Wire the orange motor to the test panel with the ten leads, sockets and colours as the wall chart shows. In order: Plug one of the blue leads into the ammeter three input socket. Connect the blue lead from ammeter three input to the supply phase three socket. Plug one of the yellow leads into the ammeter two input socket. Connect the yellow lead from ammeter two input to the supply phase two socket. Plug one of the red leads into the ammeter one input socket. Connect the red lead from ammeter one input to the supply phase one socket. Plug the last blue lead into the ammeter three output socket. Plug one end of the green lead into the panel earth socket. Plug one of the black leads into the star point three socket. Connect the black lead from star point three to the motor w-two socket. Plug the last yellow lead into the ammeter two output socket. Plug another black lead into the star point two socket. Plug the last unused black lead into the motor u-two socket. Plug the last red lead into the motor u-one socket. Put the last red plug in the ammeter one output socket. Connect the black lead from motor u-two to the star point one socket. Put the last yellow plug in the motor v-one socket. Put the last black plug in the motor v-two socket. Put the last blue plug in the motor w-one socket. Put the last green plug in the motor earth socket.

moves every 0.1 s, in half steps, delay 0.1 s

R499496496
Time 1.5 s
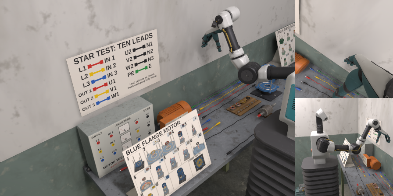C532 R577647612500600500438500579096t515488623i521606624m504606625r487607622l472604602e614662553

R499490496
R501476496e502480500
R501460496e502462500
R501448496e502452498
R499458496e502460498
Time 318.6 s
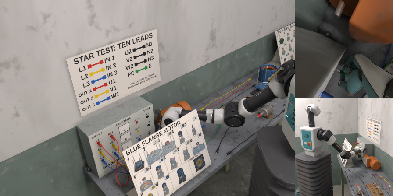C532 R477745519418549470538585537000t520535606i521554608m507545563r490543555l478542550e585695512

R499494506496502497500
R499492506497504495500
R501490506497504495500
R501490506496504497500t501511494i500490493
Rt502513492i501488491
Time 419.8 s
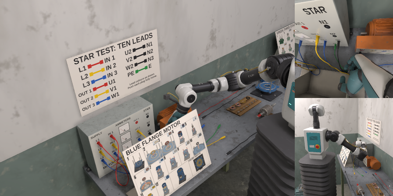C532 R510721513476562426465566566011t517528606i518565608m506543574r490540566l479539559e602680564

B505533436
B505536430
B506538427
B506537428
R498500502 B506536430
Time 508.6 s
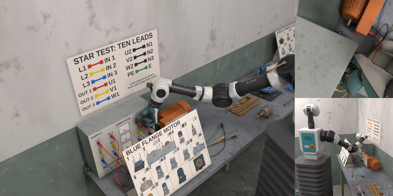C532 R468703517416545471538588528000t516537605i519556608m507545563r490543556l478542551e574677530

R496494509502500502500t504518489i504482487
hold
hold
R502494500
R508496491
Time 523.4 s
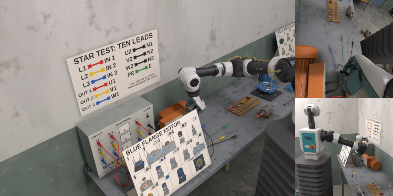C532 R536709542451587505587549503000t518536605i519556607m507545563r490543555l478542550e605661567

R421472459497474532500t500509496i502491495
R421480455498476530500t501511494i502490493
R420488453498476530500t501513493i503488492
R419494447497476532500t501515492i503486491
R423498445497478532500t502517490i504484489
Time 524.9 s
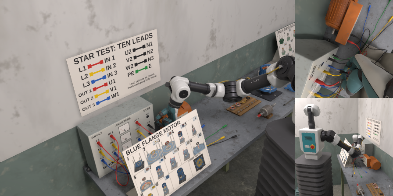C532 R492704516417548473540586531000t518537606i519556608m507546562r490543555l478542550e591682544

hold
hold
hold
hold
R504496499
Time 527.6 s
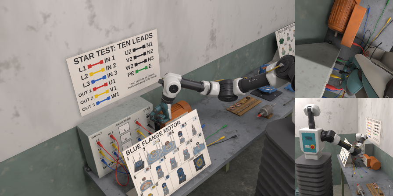C532 R486703523419553474548584525000t518536606i520556607m507545563r490543555l478542550e585679542

R500496498500502500500t501508496
hold
R502496498500500500500
hold
hold
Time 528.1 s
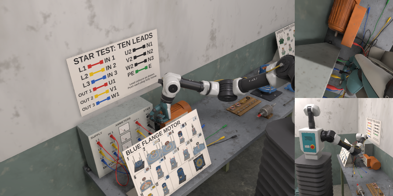C532 R485703523419553474548584524000t518536606i520556607m507545563r490543555l478542550e585679542

hold
hold
hold
hold
hold
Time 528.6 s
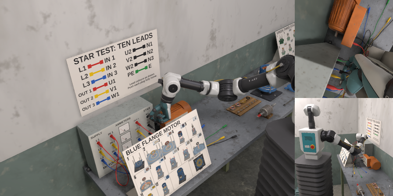C532 R485703523419553474548584524000t518536606i520556607m507545563r490543555l478542550e585679542

R502496500
R500496502
R499496504
R497496505
R497496505
R497496505
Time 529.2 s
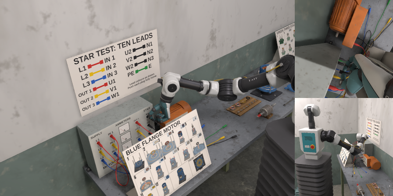C532 R484703524419553474548584524000t518536606i520556607m507545563r490543555l478542550e584678542

R497496505t502508496
R497496504
R498496502502500500500
R498496502t502511494i501491494
Rt502513493i501489493
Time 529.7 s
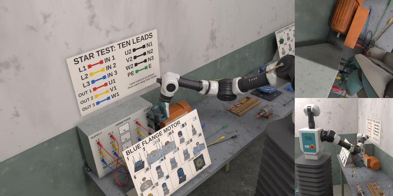C532 R483703525419553474548584525000t519536606i520556607m507545563r490543555l478542550e584678542

R500496502t502514492i501487492
Rt503516491i502485490
Rt503518489i502483488
hold
hold
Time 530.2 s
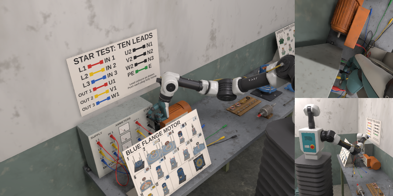C532 R483703526419553474548584525000t518537605i519556607m507545563r490543555l478542550e583677542

R499498506
R496498509
R491496514502498502500
R491496516504498503500
R490496518505498503500
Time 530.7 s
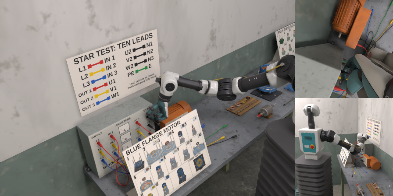C532 R482702526419553473547585526000t518538605i519557607m507545563r490543555l478542550e583677542

R488496520507496506500
R486496520507496506500
R489496516507496506500t503517489
hold
hold
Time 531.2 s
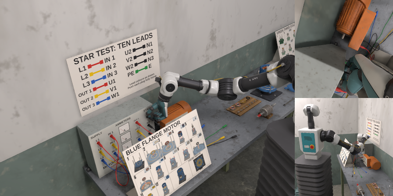C532 R481703528418551473543585531000t516538605i519557608m507545563r490543555l478542550e584677542

hold
R500496500
R507496493
R508496491
hold
Rt502514492i503485491
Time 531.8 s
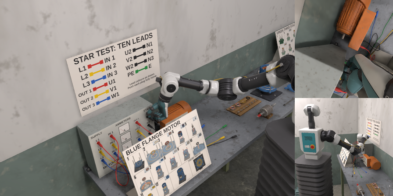C532 R481703528418551474543585531000t517538605i519557608m507545563r490543555l478542550e584678543

Rt502509495i502489494m500501499
R505496495500498500500t501508496i502491495
Rt501510494i502489493
Rt501512492i502487491
Rt501514491i502485490m500499501
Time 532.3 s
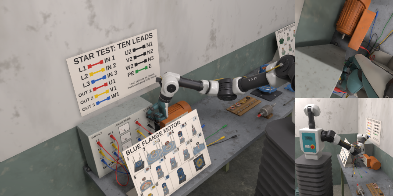C532 R482703528418551473542585532000t518537605i520557608m507546562r490543555l478542550e584678543

R505496497t501508496i502492496
R502496498t501500500i501500500m500501500
R507496497t500498500i500502500m500501499
R514494491t500496500i500505500
R526492483t499492502i499508500m500499503r500499502l500499501
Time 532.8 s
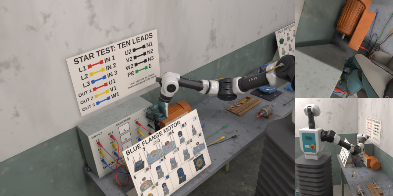C532 R482703528418551473542585532000t518536606i519558608m507546562r490543555l478542550e585678543

R533488476i499507500m500498507r500498506l501498505
R538488473t500496501i499504500m500500507r500499504l500498504
R537490469t500499499m499500506r500498504l501498506
R535492470m499500505r500499505
R528492475m500499504l501499504
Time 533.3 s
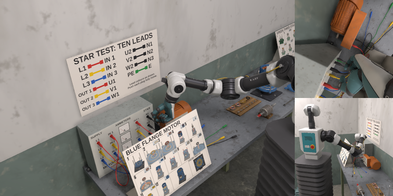C532 R490701522418551473542585532011t518529607i518565608m507545569r490541560l478540555e589679546

R520494482m500499504r500501503
R513496486r500500502
R508496491
hold
Ri499500500
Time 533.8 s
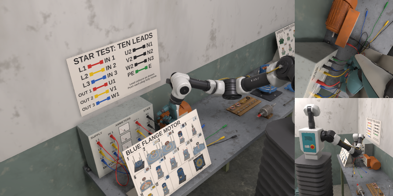C532 R494700518418551473542585532010t518529606i518565608m506544574r490540565l479539559e591680546

hold
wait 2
R509498504499504496500
R520500510498508491500
R538504522497514485500
R553508531496518481500
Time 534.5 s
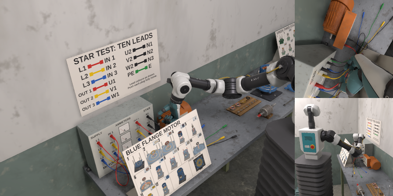C532 R497701519419554476547583529010t518529606i517565608m506544574r490540566l479539559e591679547

R560510535495522476500
R562512535495526474500
R563514533495526473500
R561516531495526473500
R560520527495528474500
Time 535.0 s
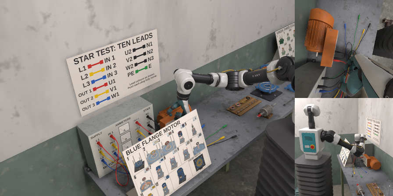C532 R513706529429570489569571513010t518529606i517565608m506544574r490540566l479539559e597673556

R559524522497528475500
R560526516497530475500
R559526512499530477500
R559528510499530477500
R558528508499530477500
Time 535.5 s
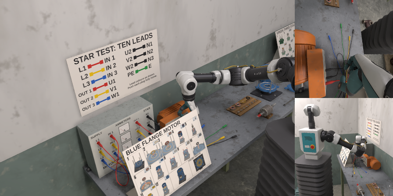C532 R529713535445583504583555491010t518529606i517565608m506544574r490540566l479539559e602670561

R556530505497530477500
R553530503496530479500
R553530501496530479500
R551528500496530479500
R549528500496530479500
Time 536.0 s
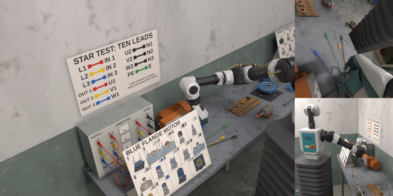C532 R544722537465593514586538466010t518529606i517565608m506544574r490540566l479539559e607670563

R547528497496530479500
R547530497494532478500
R546528497494532480500
R546528497496532481500
R546528497496530481500
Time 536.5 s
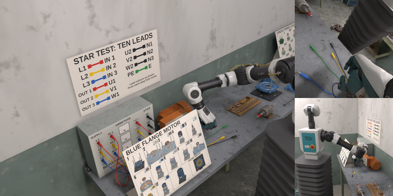C532 R557730537487598516578520441010t518529606i517565608m506544574r490540566l479539559e612670564

R546528495496530481500
R544528497496532481500
R544530497496532481500
R542530496496532481500
R537534497497528485500
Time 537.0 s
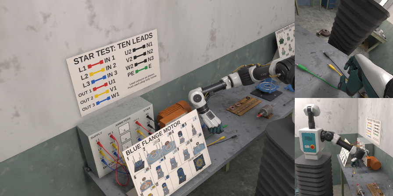C532 R569739537509599513561505421010t518529606i517565608m506544574r490540566l479539559e618671565

R529538498498522487500
R517534497500514492500
R507522495
R501510496
hold
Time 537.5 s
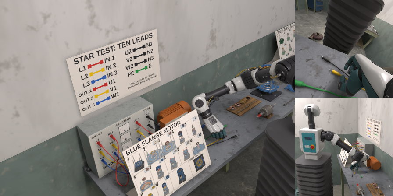C532 R575747536518598510549500413010t518529606i517565608m506544574r490540566l479539559e622676563

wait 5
R498498500
hold
hold
hold
R509500504t500502500i501498499
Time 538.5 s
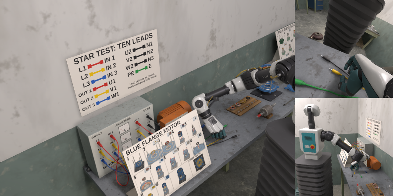C532 R575747536518598510549500413010t518529606i517565608m506544574r490540566l479539559e621676563

R519506508500502498500t500506498i501494497m500500498r500500498l500501499
R524516511t500502500i501497499m500500499r499500500l500501500
R522526513502502498500t500506498i500494498m500500497r500501498l500501498
R513528507t500499501i500500501m500500501r500500501l500500501
R504524501500500498500t500498501i500502501
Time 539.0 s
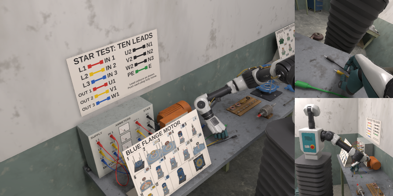C532 R579751539519598511548500412004t518533605i518561606m506544573r490540565l479539558e624675564

R501516496
R500510498m500500501r500500501
hold
Ri499500501
Rt500504501i500496501
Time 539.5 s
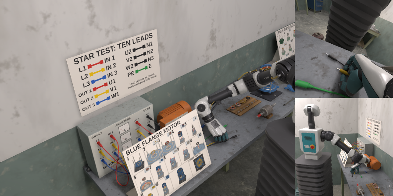C532 R579755539520597511548500412006t518532606i518563607m506543574r490540566l479539559e624679561

hold
Ri500495500
Rt499502500i500495500
Ri500495500
Rt500500499i501497499
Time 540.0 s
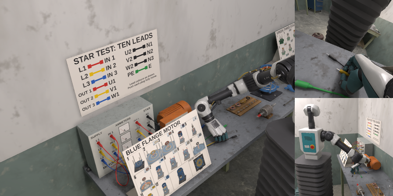C532 R579755539520597510548499412000t518535606i518558608m506543574r490540566l479539559e624679561

Rt501509495i502489494m500500498r500500498l500500498
Rt502517490i504483489m500500497r500500497l501500497
Rt502519488i504482487m500500497
Ri504482488m500500497r500500497l501501497
Rt502518489m500500497r500500497
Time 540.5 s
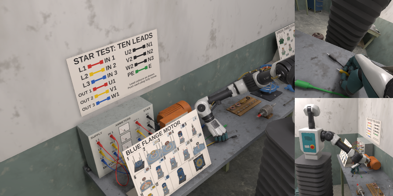C532 R579755539520597510548499412000t518537605i519556607m506543571r490540563l479539557e624679561

Rm500500497l500500498
Rt502518489m500500497r500500497l500500498
hold
R498496498t502519488m500500497r500501497l500501498
R498490498
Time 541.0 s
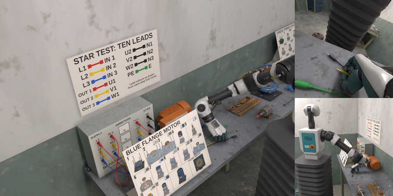C532 R579755539520597510548499412000t518537605i519556607m506543567r490540559l479540553e624679561

R496478497500496502500
R495466497499492504500t501515491i503484490m500501498r499501498l500501498
R489460496500486508500t501511494i502488493m500501497
R482460496502476511500t501508496i502491495
R478462496501468515500m500501499r500502499
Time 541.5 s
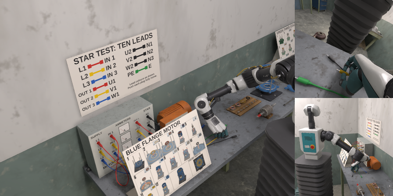C532 R577749539515598512555502416000t518537606i521556608m506544563r490541556l478542551e623674564

R474462497501466516500
R474464497503466517500
R472466496503464517500
R472470496503464517500
R470472496504466519500
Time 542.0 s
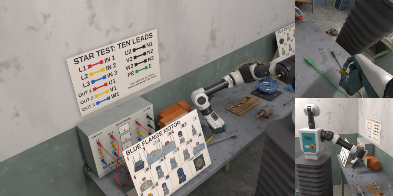C532 R570740539496599515577513438000t518537606i521556608m506545562r490543556l478542551e620668567

R468472496504466519500
R470474496504468519500
R468476496504468521500
R467478493506466522500
R465478493506466522500
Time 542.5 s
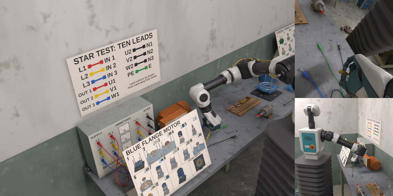C532 R561734538473595514588530464000t518537606i521556608m506545562r490543556l478542551e617663569

R465480493504468521500
R464484495503468523500
R462486494505468524500
R463490492505468524500
R461492492505470524500
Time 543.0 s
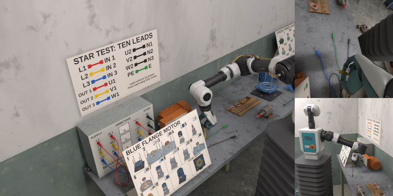C532 R551730537451587508587549492000t518537606i521556608m506545562r490543556l478542551e615659570

R461494492505470524500
R461496492503470525500
R461498492503470527500
R461500492503470527500
R461502492503470527500
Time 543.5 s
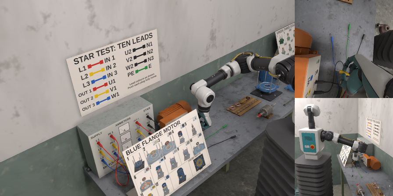C532 R540729535433574495572567516000t518537606i521556608m506545562r490543556l478542551e614656571

R461502492503472527500t502509495
R463502490501474527500t502510494i500490494
R467502491501476525500t502512493i500488493
R475502495502480519500t502514492i501486492
R483500494502486513500i501487492
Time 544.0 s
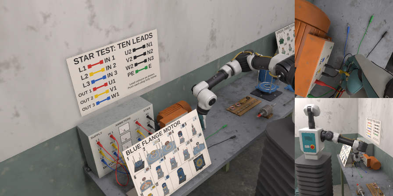C532 R530730533421557478549581532000t518537606i521556608m506545562r490543556l478542551e615654572

R491498496500494508500t501509495i500491495
hold
hold
R501498496
hold
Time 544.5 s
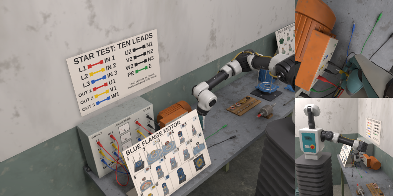C532 R528730533419553475544583534000t518537606i519556608m506545562r490543556l478542551e616654572

hold
hold
R482496510506498493500
R465494519511498486500
R461496519511500486500
R471496514509500487500t501511493i502489493
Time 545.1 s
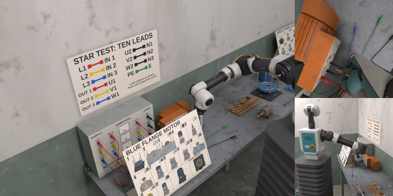C532 R525729535422558476548580537000t518537606i519556608m506545562r490543556l478542551e615660570

R480496510506500491500t501511494i502490494
R489496506505500497500t501509495i501491495
R496498499502500498500
hold
R500496498
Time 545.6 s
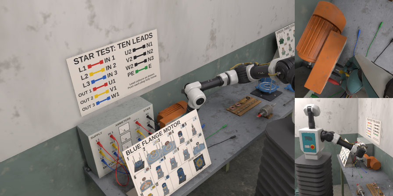C532 R520730538426564479553574541000t518537606i519556608m506545562r490543556l478542551e613669565

hold
hold
R500498500
R498500502
R495498503
R495498503
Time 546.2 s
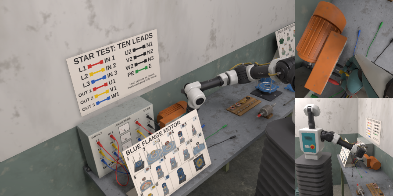C532 R520730538426564479553574541000t518537606i520555608m506545562r490543556l478542551e613669565

R495496505
R495496505
R495496505500502500500
R497496504498504500500
R497494504498504500500
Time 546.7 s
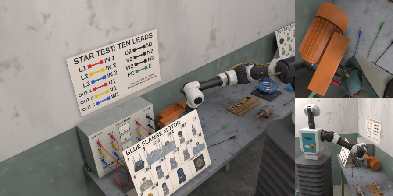C532 R519730540426564479553574541000t518537606i520556608m506545562r490543556l478542551e612669565

R497494504500504500500t501511494i501489493
Rt502513492i502487491
Rt502515491i501485489
R498494500500500500500t503517490i500483487
Rt504518488i503481486
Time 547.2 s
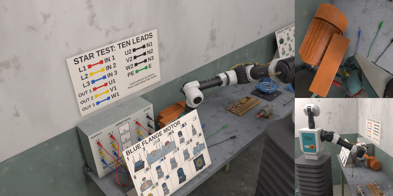C532 R518729541426564480554574539000t517537606i520556609m506545562r490543556l478542551e612669565

R500498498t504518489i504482487
Rt503513493i503486491m500500499
Rt503509495i502490494r500501499l500501499
Rt503511494i503488492
Rt503509496i502490494
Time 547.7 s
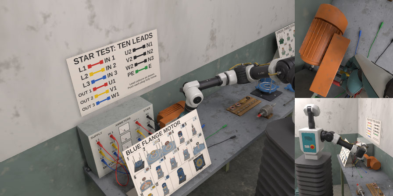C532 R518729541426564480554574539000t517537606i519556608m506545562r490544555l478542550e612669565

R498496502m500500501l500499501
R495496505r500499501
R492496509t503511494i503488493
R487496512t503513493i503487491
R487496514502498500500t503515491i503485489
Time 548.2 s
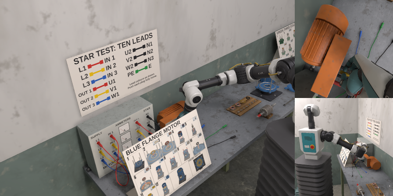C532 R517729542426565480555574539000t517537606i518556608m506545562r490543556l478542551e611669565

R487494516t504517490i504483488
R487494516504498503500t505518489i504481486
R485496515t505519488i504480485
R487496512502498502500t506519488
Rt505519488
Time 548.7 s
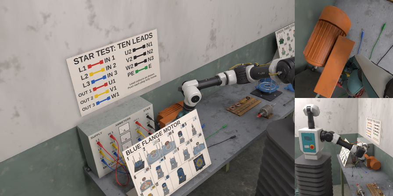C532 R516729543426564480554574540000t515537605i519556609m506545562r490543556l478542551e611669564

hold
hold
R498496500
R504496493
R506496491
R504496493
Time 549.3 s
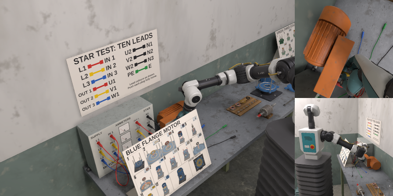C532 R516729543426564480553575540000t516537606i519556609m506545562r490543556l478542551e611669565

Rt503515491i503484489
Rt502511494i502488492m500500499r499501499l501501499
Rt502510495i502490494
Rt502512494i502488492
Rt502514492i501486490m500500501
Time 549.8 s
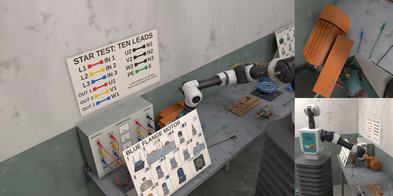C532 R517729542426564480553574541000t517537606i521556609m506545562r489544555l478542550e611669565

R500496498t501507496i500492495
R500498498t501500500i501499500m500500501
R504496499t500498500i500502500m500500499
R511494494t500495500i501505500m500500499
R523490486t500492499i500510499m500499502r500498502l500498502
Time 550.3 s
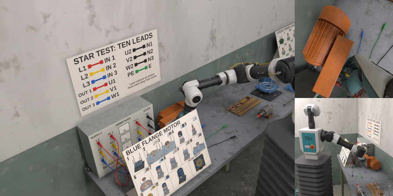C532 R517729543426564480553575541001t517536606i520557609m506545562r489544555l478542550e612668565

R535488481t500493502i499508499m500499506r500499504l500499503
R540488475t500496500r500498507l501498506
R540490474i498501500m500500506r500499504l501499503
R533492476m500500506l501498505
R526494481i499499500m500500505r501498504l501499504
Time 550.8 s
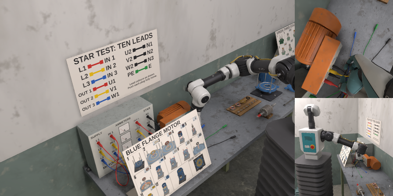C532 R526727537425564480553575541011t517529606i518566608m506544569r490541561l478540555e614659570

R519494486m500500504
R513494488
R508496491r500500502l500500501
hold
hold
